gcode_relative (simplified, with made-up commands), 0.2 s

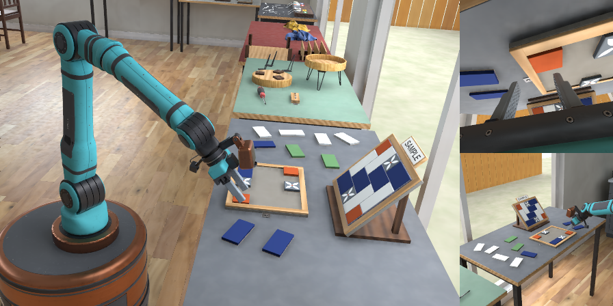R 680 -342 52, 63 -5 -78, 9 100 0, 55. Camera 684 -1447 710, -4 90 -44, 100 7 6

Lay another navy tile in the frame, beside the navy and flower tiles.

G91 G1 X0.4 Y-41.3 Z3.0 A0.1 B0.4 C-6.4 S94.8
